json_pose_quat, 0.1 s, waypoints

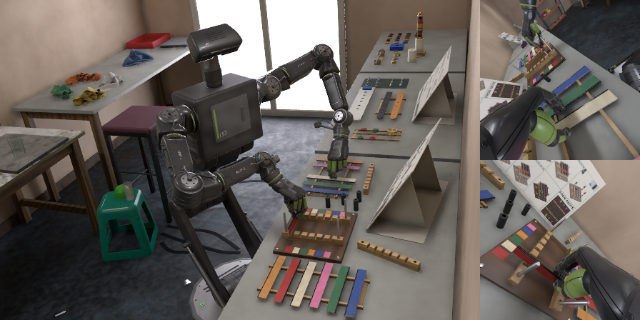R 412 2 81, 10 -8 -99, 86 51 4, 0, tips 15 39 124, 24 54 125, 6 54 125, -10 43 56, -22 42 51. L 267 349 43, 0 1 -100, -48 88 1, 36, tips 15 -21 125, 24 -72 126, 7 -72 125, -10 -40 66, -21 -39 60. Base. Camera 1526 -943 1051, -74 50 -45, 60 79 -13
{"right": {"position": [0.412, 0.002, 0.081], "rotation": [0.065, 0.495, 0.866, -0.012], "gripper": 0.000, "thumb": [0.015, 0.039, 0.124], "index": [0.024, 0.054, 0.125], "middle": [0.006, 0.054, 0.125], "ring": [-0.010, 0.043, 0.056], "little": [-0.022, 0.042, 0.051]}, "left": {"position": [0.267, 0.349, 0.043], "rotation": [0.000, 0.246, -0.969, -0.005], "gripper": 0.036, "thumb": [0.015, -0.021, 0.125], "index": [0.024, -0.072, 0.126], "middle": [0.007, -0.072, 0.125], "ring": [-0.010, -0.040, 0.066], "little": [-0.021, -0.039, 0.060]}, "base": [0.000, 0.000, 0.000]}

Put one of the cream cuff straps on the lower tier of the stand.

{"right": {"position": [0.412, 0.002, 0.080], "rotation": [0.066, 0.498, 0.865, -0.014], "thumb": [0.016, 0.049, 0.121], "index": [0.022, 0.048, 0.123], "middle": [0.006, 0.049, 0.123], "ring": [-0.010, 0.044, 0.056], "little": [-0.021, 0.040, 0.052]}, "left": {"position": [0.268, 0.348, 0.042], "rotation": [0.000, 0.249, -0.968, -0.004], "middle": [0.007, -0.073, 0.126], "little": [-0.021, -0.039, 0.059]}, "base": [0.000, 0.000, -0.001]}
